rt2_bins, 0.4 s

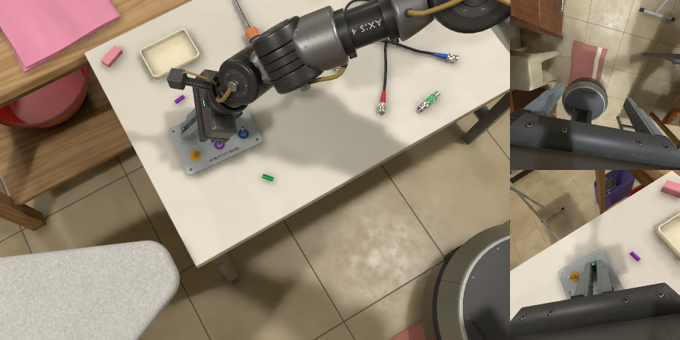R 628 -717 848, 54 -20 -82, -35 -94 0, 9. L 528 -3 947, 0 0 -100, 0 -100 0, 110. Camera 674 -353 1671, -13 -28 -95, -87 49 -2

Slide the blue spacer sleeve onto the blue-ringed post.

0 128 128 134 128 128 128 255 128 128 128 128 128 128 0
